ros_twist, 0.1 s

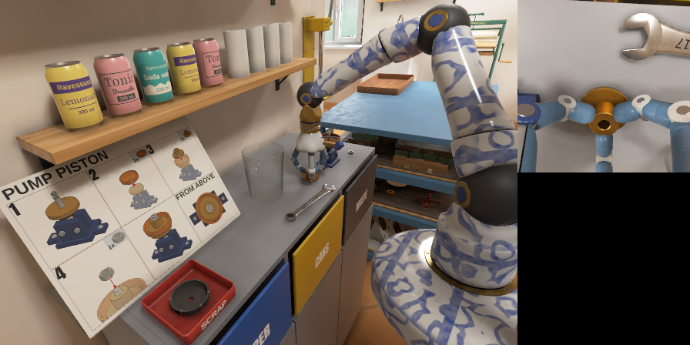R 512 -118 18, 1 -1 -100, 39 92 -1, 22, tips 0 -18 131, 17 9 131, -17 10 131. Base. Camera 62 588 485, 61 -64 -48, -75 -66 -8

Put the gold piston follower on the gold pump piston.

twist: {linear: {x: 0.006, y: -0.079, z: 0.160}, angular: {x: 0.00, y: 0.00, z: 0.00}}
gripper: {position: 0.007}
thumb: {thumb_x: 0.000, thumb_y: 0.000, thumb_z: 0.000}
index: {index_x: 0.000, index_y: 0.000, index_z: 0.000}
middle: {middle_x: 0.000, middle_y: 0.000, middle_z: 0.000}
cmd_vel: {linear: {x: 0.000, y: 0.000}, angular: {z: 0.00}}
